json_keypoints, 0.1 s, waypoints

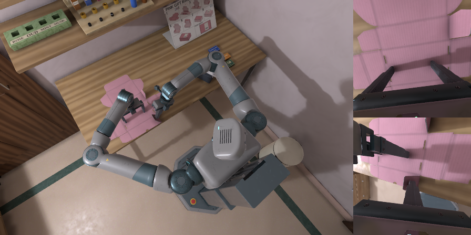R 497 95 45, 3 39 -92, -7 -92 -40, 0. L 602 208 15, 1 0 -100, -7 -100 0, 128. Base. Camera 41 302 1205, 30 -24 -92, -61 -79 1
{"right": {"points": [493.4, 47.2, 154.8, 497.3, 103.7, 48.6, 495.9, 85.4, 40.7]}, "left": {"points": [601.6, 207.9, 134.8, 597.1, 134.2, 14.7, 607.7, 281.5, 14.8]}, "base": [0.0, 0.0, 0.000]}

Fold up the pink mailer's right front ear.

{"right": {"points": [495.9, 78.0, 135.9, 499.2, 130.1, 27.4, 497.8, 111.5, 20.3]}, "left": {"points": [602.5, 208.9, 120.9, 597.2, 134.4, 1.3, 607.4, 282.1, 0.5]}, "base": [0.0, 0.0, 0.001]}
